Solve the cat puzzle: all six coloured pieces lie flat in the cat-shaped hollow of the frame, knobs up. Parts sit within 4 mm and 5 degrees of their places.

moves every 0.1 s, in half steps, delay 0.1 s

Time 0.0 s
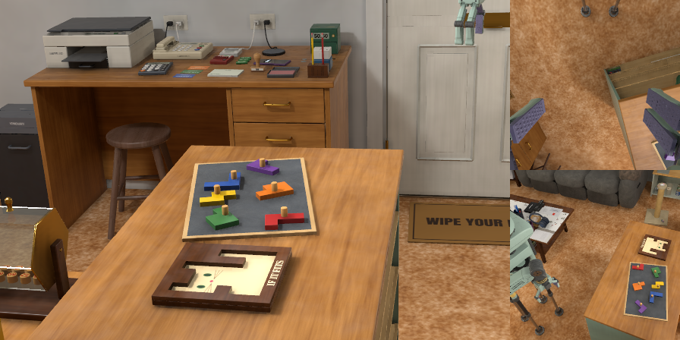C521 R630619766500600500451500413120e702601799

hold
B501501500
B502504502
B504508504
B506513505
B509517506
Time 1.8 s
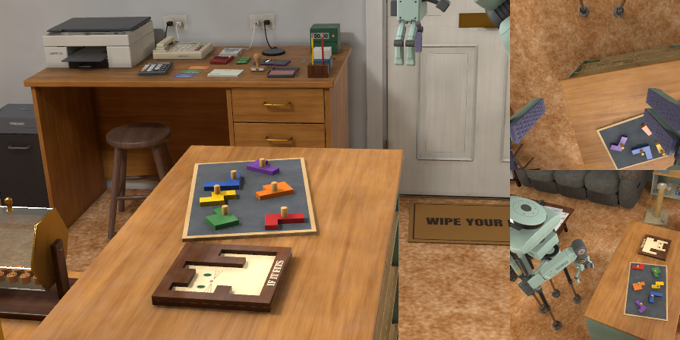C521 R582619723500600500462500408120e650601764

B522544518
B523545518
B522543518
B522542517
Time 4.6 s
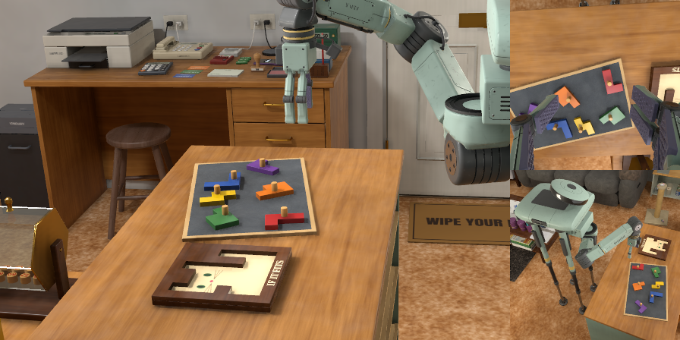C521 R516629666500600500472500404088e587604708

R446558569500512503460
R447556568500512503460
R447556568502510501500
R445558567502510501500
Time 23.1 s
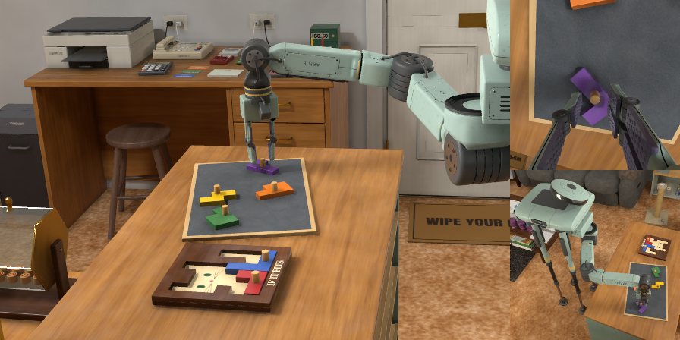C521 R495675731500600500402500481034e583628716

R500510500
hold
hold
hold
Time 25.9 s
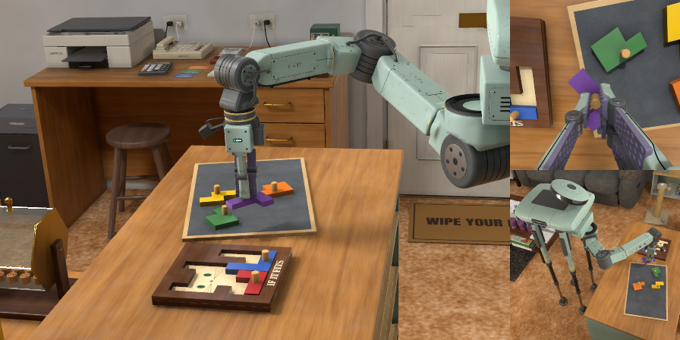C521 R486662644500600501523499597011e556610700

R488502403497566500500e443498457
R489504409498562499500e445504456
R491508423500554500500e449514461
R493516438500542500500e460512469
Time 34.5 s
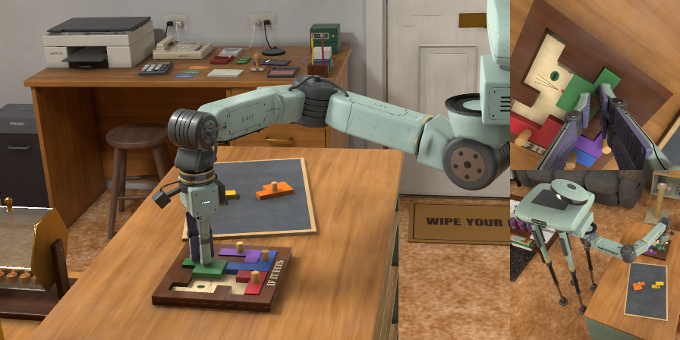C521 R466676603499600500465500594012e524625672

hold
hold
R500502500501500498510
R500500500501500498509
R500500500500500500500
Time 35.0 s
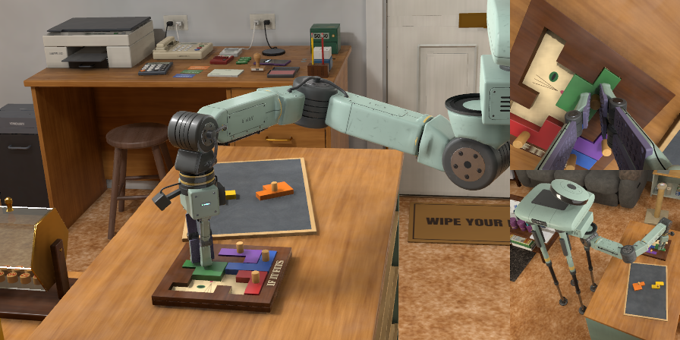C521 R466677603500600500465500594012e523626672

hold
hold
hold
R500494500
R500484500
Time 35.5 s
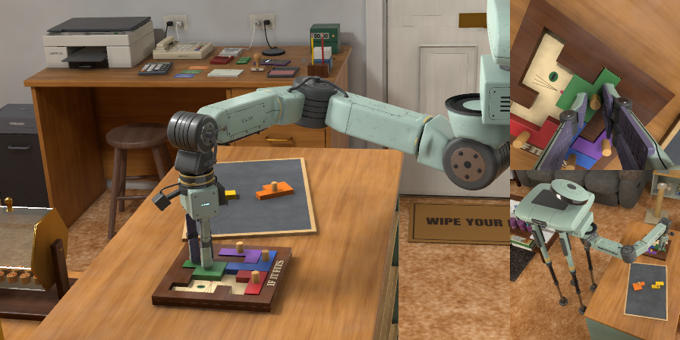C521 R466677603500600500465500594021e523626672

R501466506500496500500
R500448517500492500500
R501448543500482500513
R504464570500466500500
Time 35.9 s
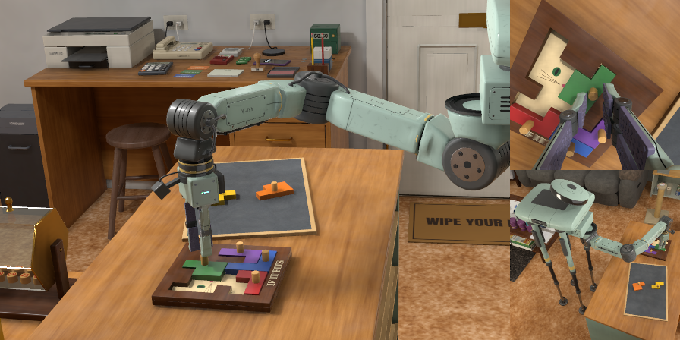C521 R466670605500600500462500593021e525622673

R504480591500456500500
R502492600500454500500e542498555
R504498604501452498500e548492554
R506500602501450498500e546498550
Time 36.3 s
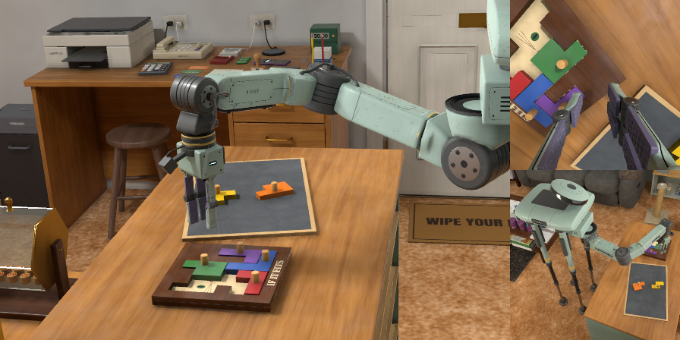C521 R467664623499600500437500577034e532621683

R506500602501450498500e543508546
R504502604500450500500
R504500601500452500500e545496537
R504500604501452498500e544484531
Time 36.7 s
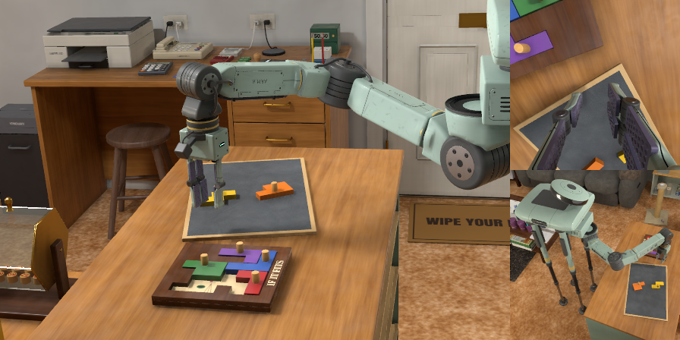C521 R467664646500600500413500549034e542623694

R504500604501450498500e539494528
R504500601500450500500
R504500601500452500500
R504502601502452501500
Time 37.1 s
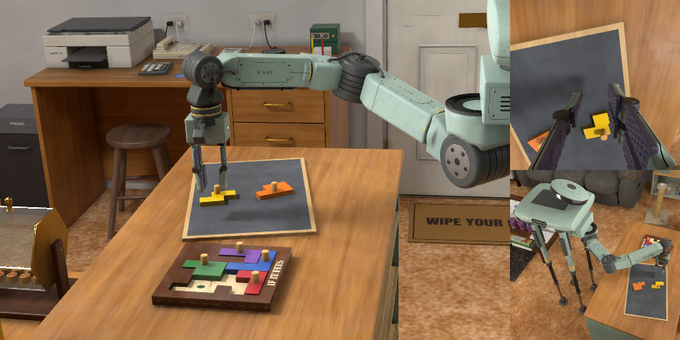C521 R468664668500600499401500514034e551622700

R503508588502458501500
R502514573500464500500
R503518551501474498500
R502520528503486500500
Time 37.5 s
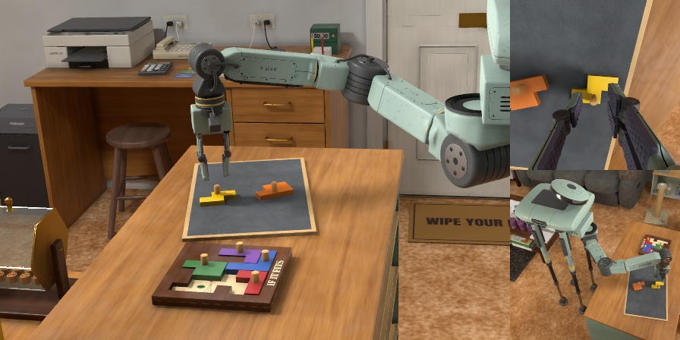C521 R469666688500600499402500482034e556625704

R499516512502494501500
hold
hold
hold
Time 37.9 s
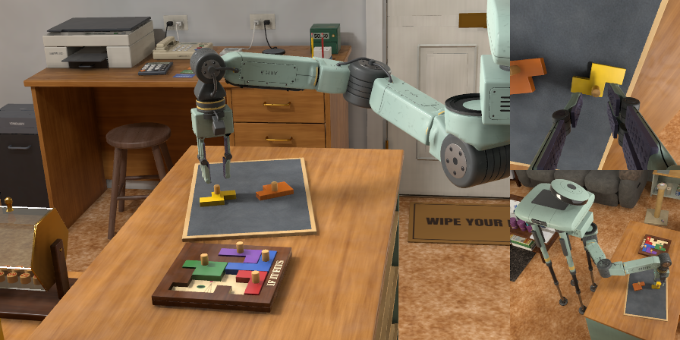C521 R469669692500600500403500475034e556626705

R500510500
R498524499
R498532499
R498530499500500500466
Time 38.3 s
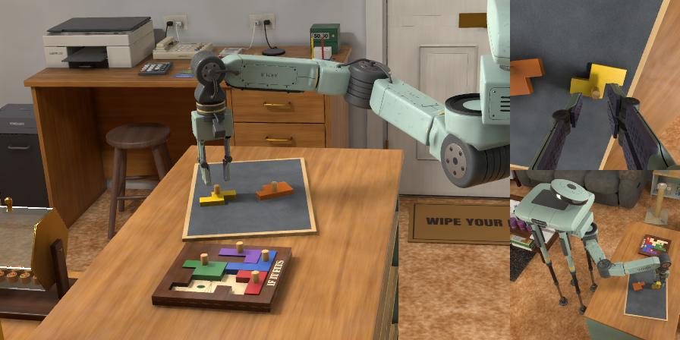C521 R469672692500600500403500475034e556628706

R500526500
R500520500
hold
hold
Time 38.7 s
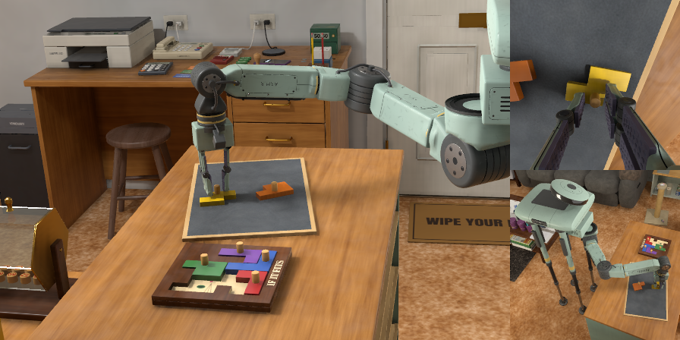C521 R469677692500600500403500475024e557630706

hold
hold
hold
hold
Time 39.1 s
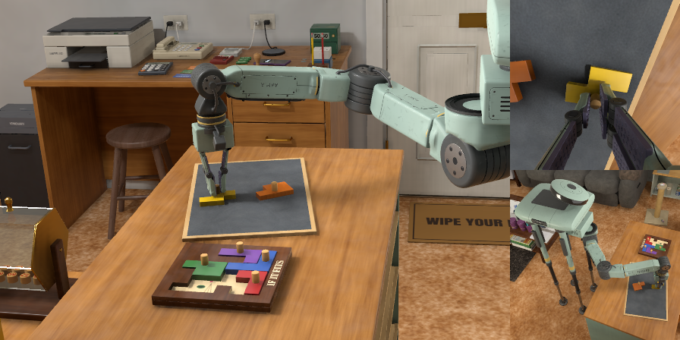C521 R469678692500600500403500475012e557631706

R500488500
R501470498
R503446490500506500500
R504432473500514500500e495450487
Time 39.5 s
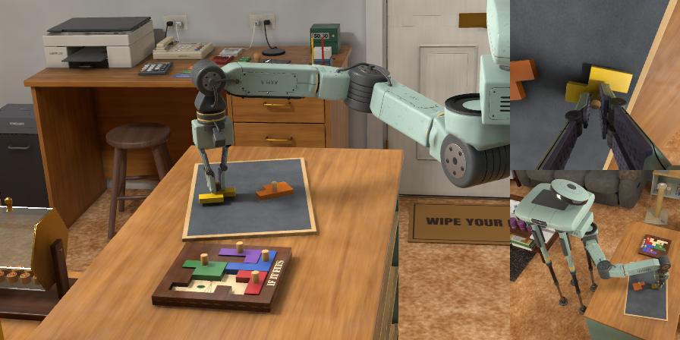C521 R469675691500600500403500475011e557629706

R506442443501528498500e498438482
R511462412500544500500
R514484397500552500500
R513496392498554499500
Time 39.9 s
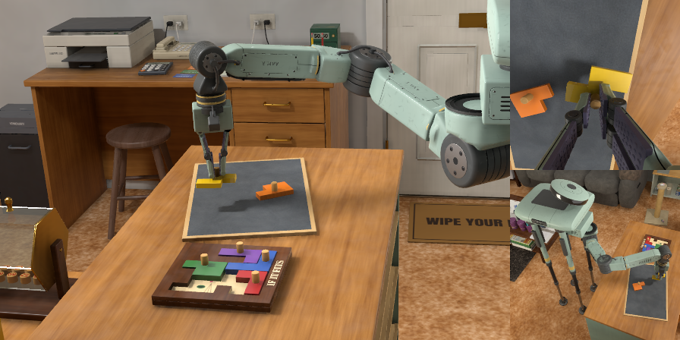C521 R470663680500600501400500496011e556618703

R513500389498556499500
R513500392498556499500e475492480
R515500390497554500500e472492477
R515500390499554502500
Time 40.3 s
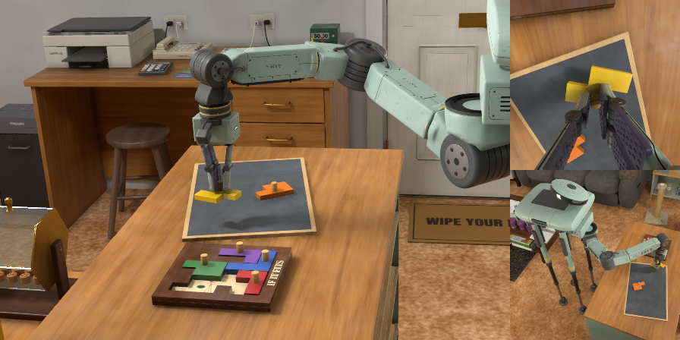C521 R474662656500600501407500537011e552614698

R515500390500556500500
R515500390498558499500
R513500389497558500500e456496459
R513500389500556500500e447516457
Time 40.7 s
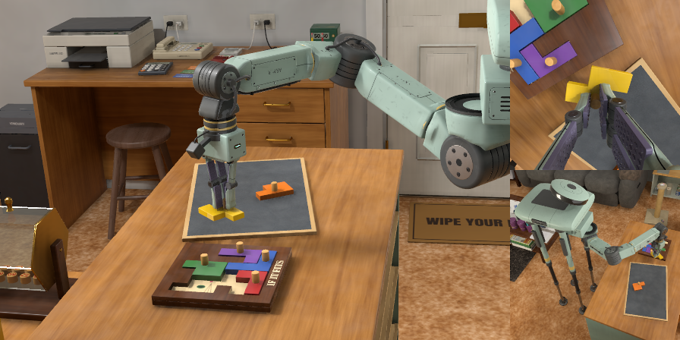C521 R477662632500600500430500572011e545609691

R513500392500556500500e449508451
R515500390499556502500e455492443
R515500390499556502500e451502438
R514504394500554500500e454506437
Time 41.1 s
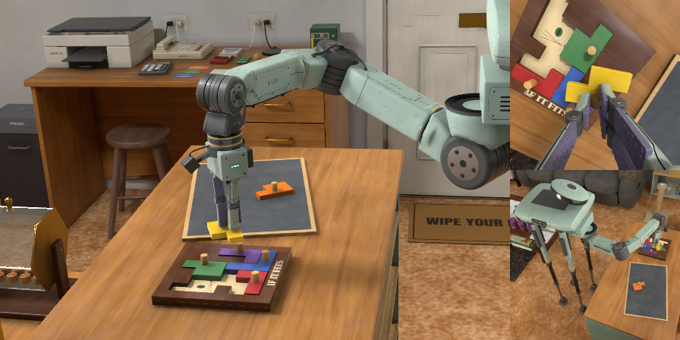C521 R480662608500600501466499594011e534610680

R509510411498546499500e465498443
R510516428499536502500e475496455
R506520457499524502500e483508476
R502522480497512500500e487520491
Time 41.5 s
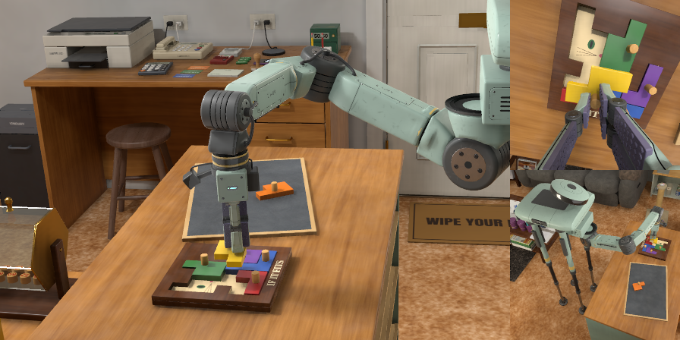C521 R483664588500600501500499600011e526610667

R500514493498504499500e493516500
R501504498e497506500
hold
hold
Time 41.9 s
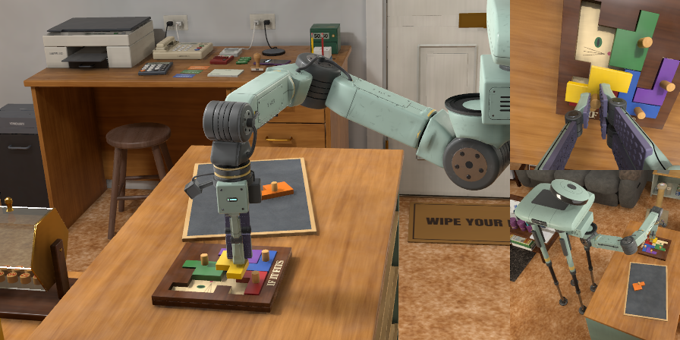C521 R483667585500600500505500600011e524613665

hold
hold
R500510500
R500520500500498500500
R498528499
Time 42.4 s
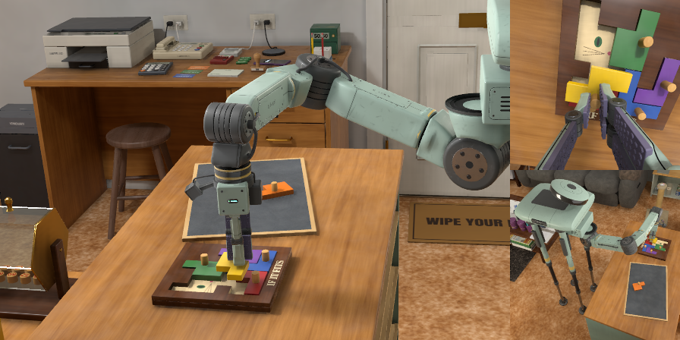C521 R483669585500600500505500600011e524613666

R500530500500498500500
R500524500
R499520502
R500516500
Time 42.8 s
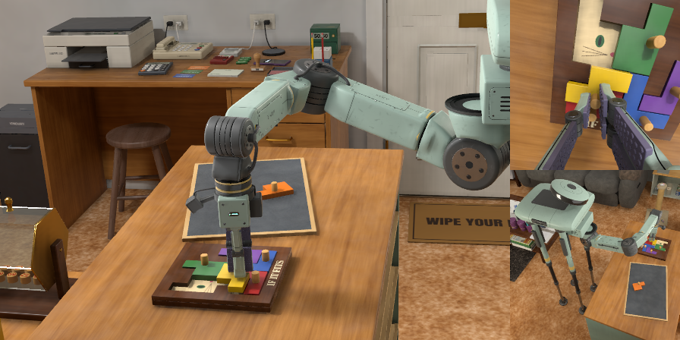C521 R483674585500600500504500600011e523616666

R500514500
R500510500
hold
hold
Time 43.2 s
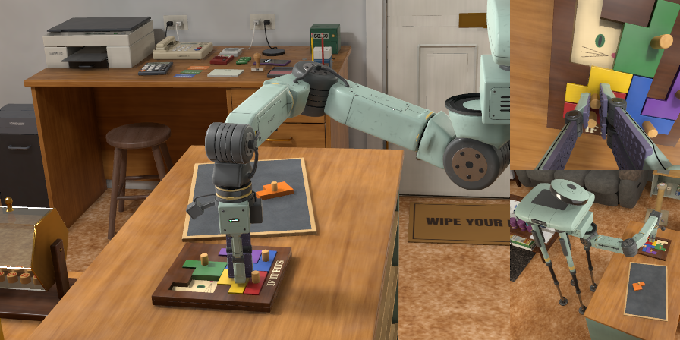C521 R483677585500600500504500600011e523617666

R500500500500500500510
hold
R500500500
hold
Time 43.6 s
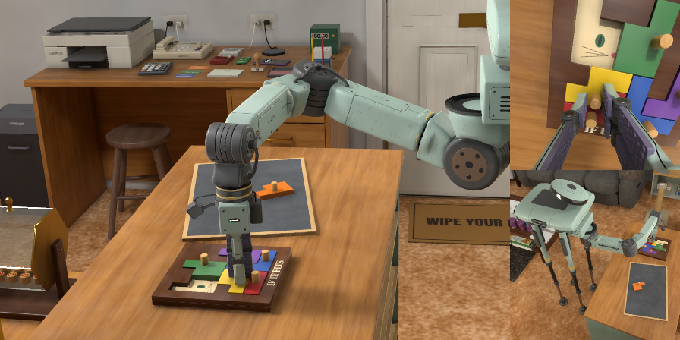C521 R483677585500600500504500600021e523617667

R500494500
R500482500
R503464510
R506448526500498500500
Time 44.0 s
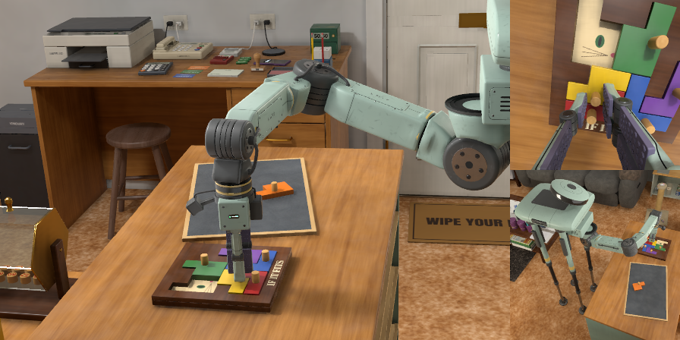C521 R483674585500600500504500600021e523616666

R508450550500496500513
R513464578500496500500
R516482598500494500500
R520494603501494498500
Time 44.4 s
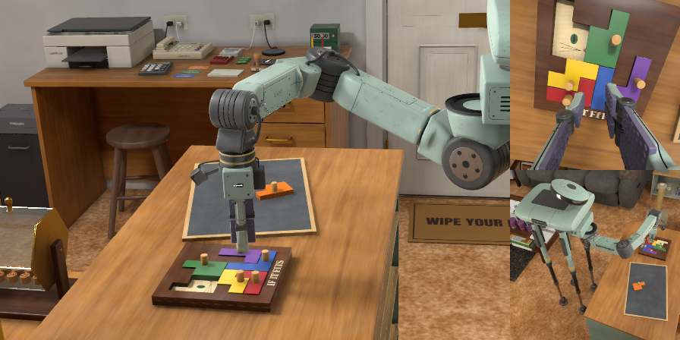C521 R486665599499600499501501600031e530612675

R520500603501494498500
R519500604501494498500e559520569
R519500604501494498500
R517500603501494498500
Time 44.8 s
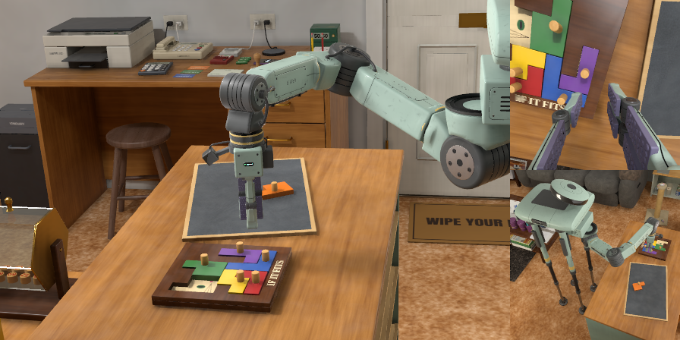C521 R490664622500600500496500600034e543614691

R518500602501494498500
R519500604500494500500
R519500604500494500500
R519500604501494498500
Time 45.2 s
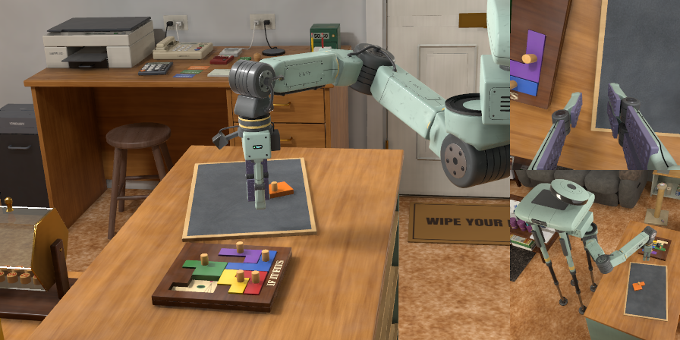C521 R494665644499600499492501600034e558618704

R519500604501494498500
R519502604503494500500e569498524
R518502606502494501500e570486518
R518500606500494500500e563494515
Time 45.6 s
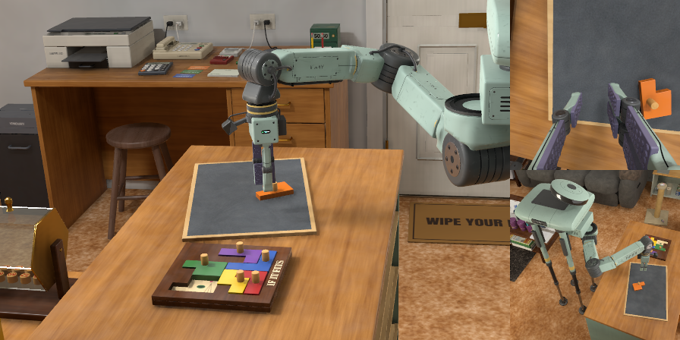C521 R497665667500600500487500599034e573621711

R518504599501494498500
R518514589
R514518566502496501500
R507520539
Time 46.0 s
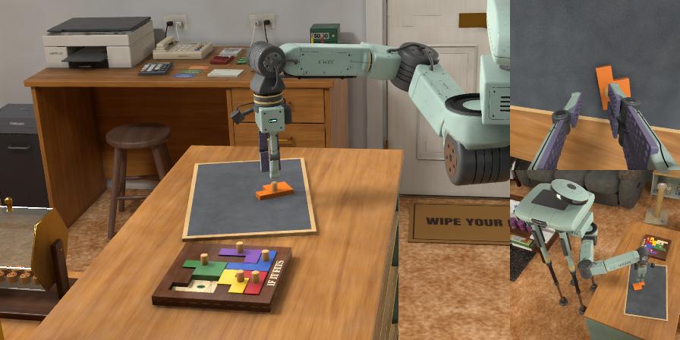C521 R501666688500600500483500599034e585622714

R503516517
R499508504
hold
R500500500
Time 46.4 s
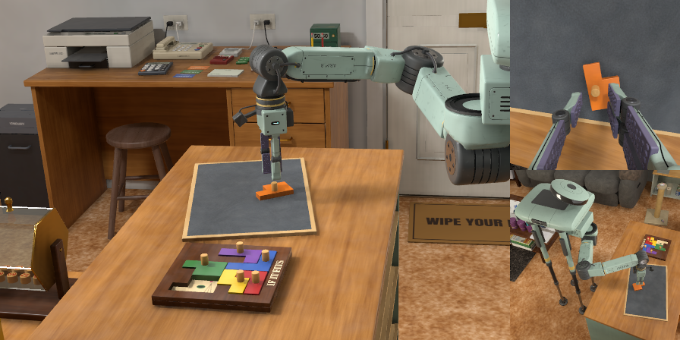C521 R502669691499600500482500598034e588624715

hold
R500506500
R498516499
R498526499
R498532499
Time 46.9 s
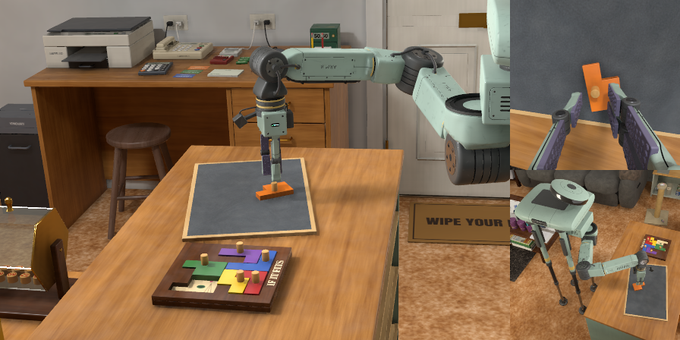C521 R501671691499600500482500598034e587625716

R497530500500500500466
R499522502
R500514500
hold
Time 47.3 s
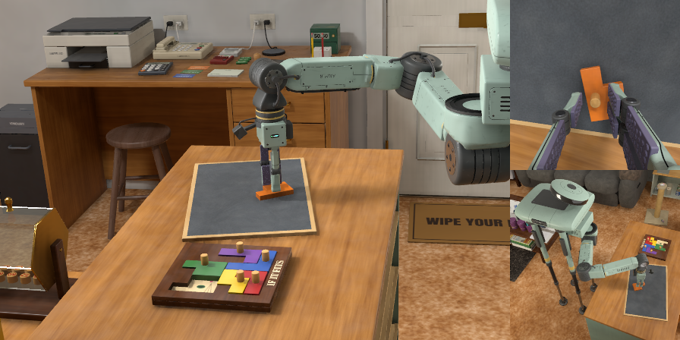C521 R501677691500600500482500598034e587627716

hold
R500500500
hold
hold
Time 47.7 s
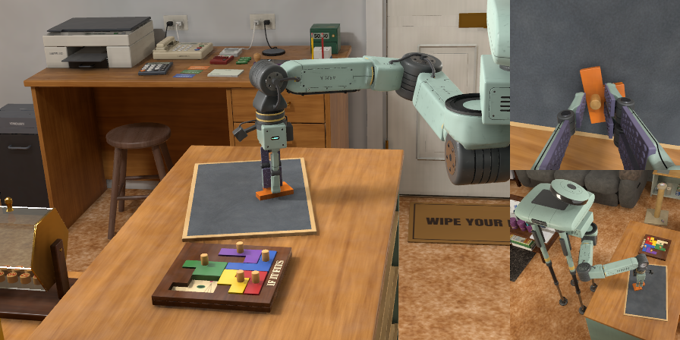C521 R501678691500600500482500598021e587628716

hold
R500488500
R501472498
R497450490500502500500
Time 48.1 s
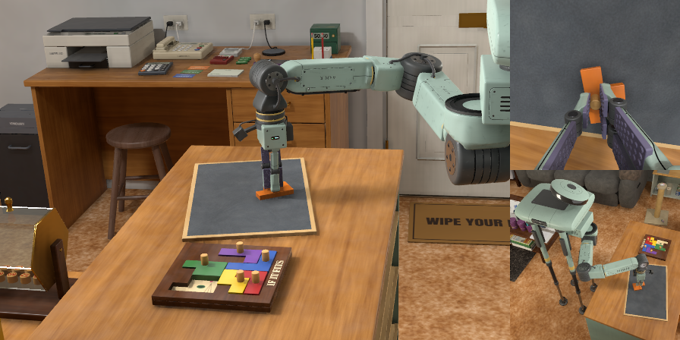C521 R501677691500600500482500598012e587627716

R492436477498504499500
R482442450500508500500
R470460425501512498500
R465480408501514498500
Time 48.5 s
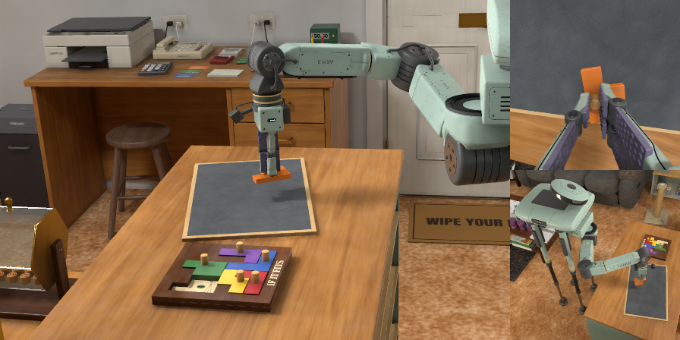C521 R499665686499600500486500599012e584621714

R463494404500514500500
R462498402499514502500
R462498402499514502500
R462500399499516502500
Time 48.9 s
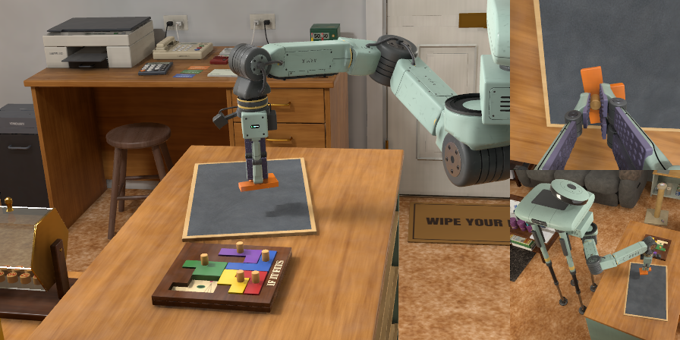C521 R491662665500600501496499600012e569615708

R464502403500516500500
R462500402499514502500e429490454
R463500400499514502500e430492450
R463500400499516502500e431492446
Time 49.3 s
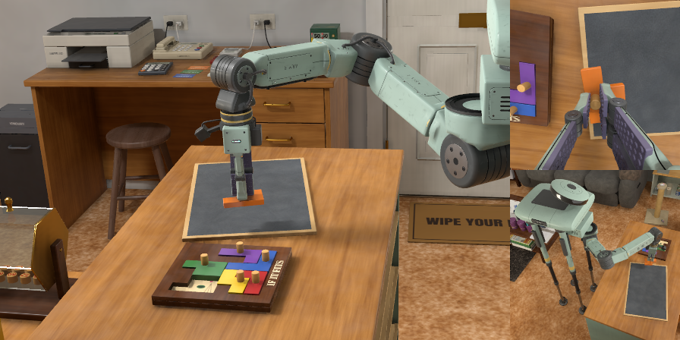C521 R483662643500600501508499600012e554611699

R462498402499516502500
R462500402500514500500
R462500399500514500500
R464500403499516502500
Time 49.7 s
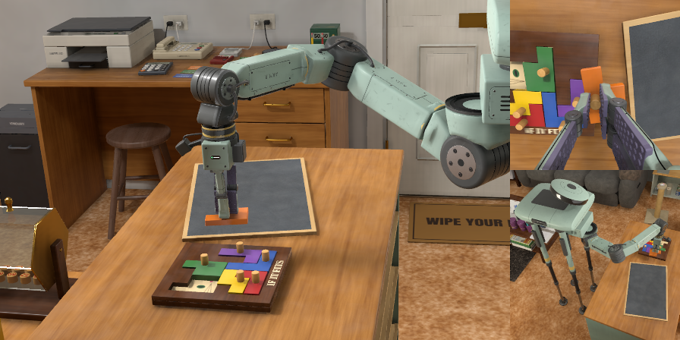C521 R475662621501600500519500598012e539609685

R463498404499516502500
R462500402499514502500
R464504406500514503500
R467510412500514503500
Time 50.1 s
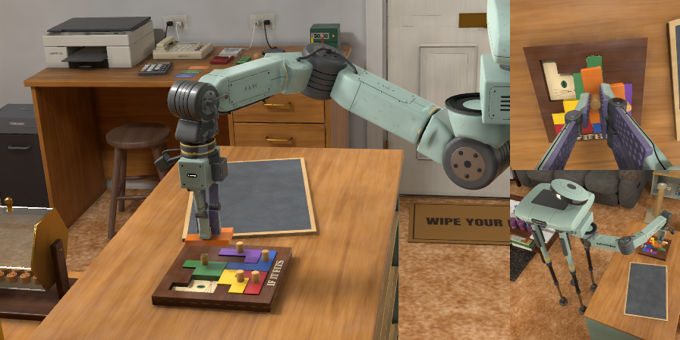C521 R467662600501600500530500595012e527609667

R472516429499512502500
R481522454
R491520479499502502500
R497512493
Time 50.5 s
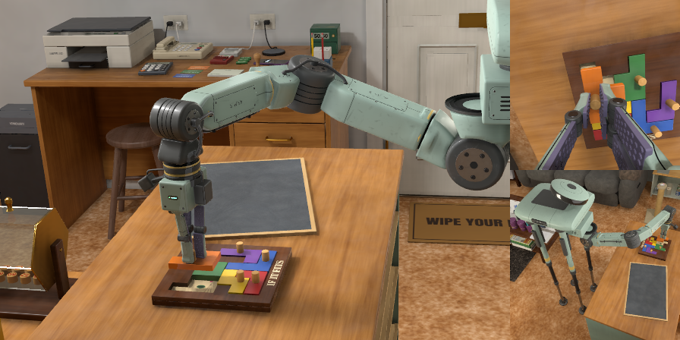C521 R462666584500600500538500592012e520611653

hold
R499502502
hold
R500500500
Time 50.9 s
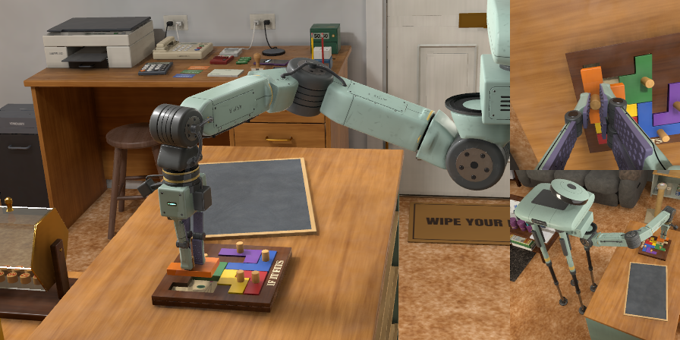C521 R461667583500600500539500592012e519612652

hold
hold
R500498500
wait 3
R500510500
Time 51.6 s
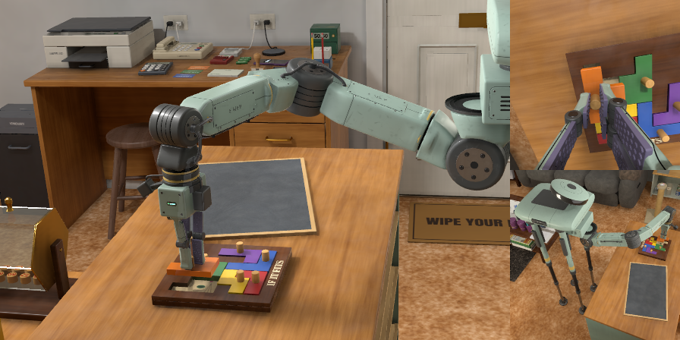C521 R461667583500600500538500592012e519612652

R500522500500498500500
R500528500
R500526500500498500500
R500524500
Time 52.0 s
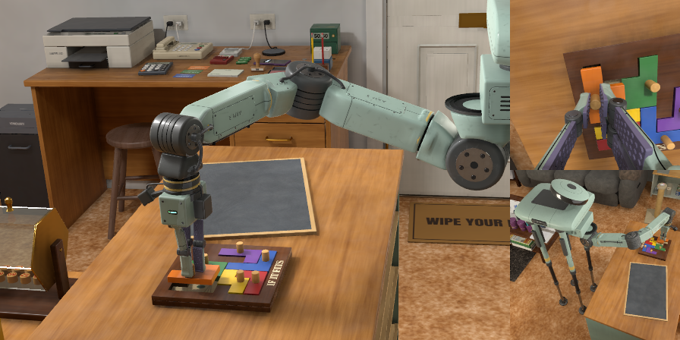C521 R461672583500600500538500593012e519613653

R500522500
R502518501
R502514501
R500508500
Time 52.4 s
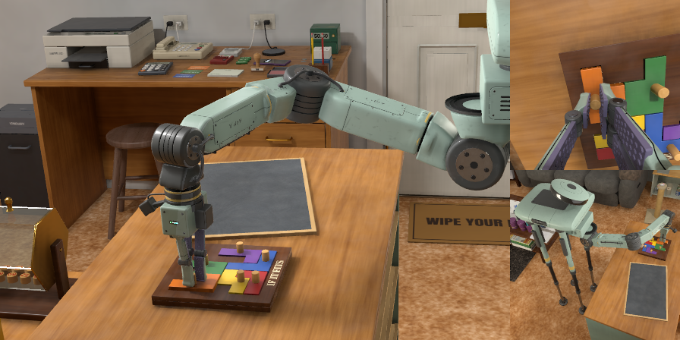C521 R461676583500600500537500593012e518616653

hold
hold
R500500500500500500510
R500500500500500500509
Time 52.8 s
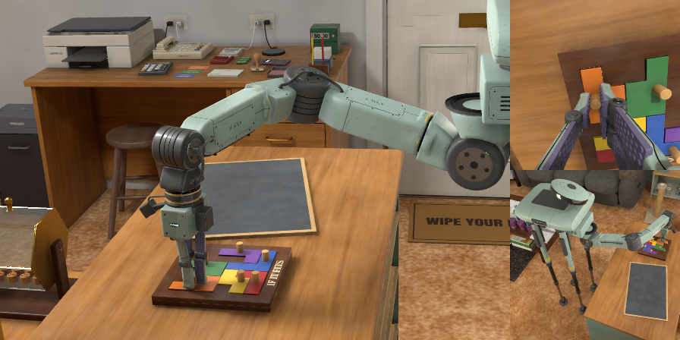C521 R461677583500600500537500593012e518616654

hold
hold
R500498500
R500488500
